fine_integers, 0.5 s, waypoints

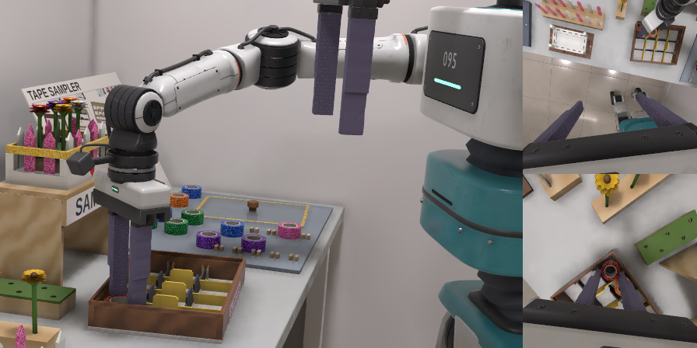R 571 -18 42, 0 0 -100, 52 -86 0, 41. L 345 188 336, 0 0 -100, 0 -100 0, 128. Camera 557 1064 458, -15 -97 -21, -99 14 6
57117,-1782,4199,30255,8413,63,4146,34534,18760,33619,31409,27,-2,12800

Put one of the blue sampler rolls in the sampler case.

57120,-1796,4999,30296,8381,-23,5646,34629,18764,33593,31408,4,3,12800
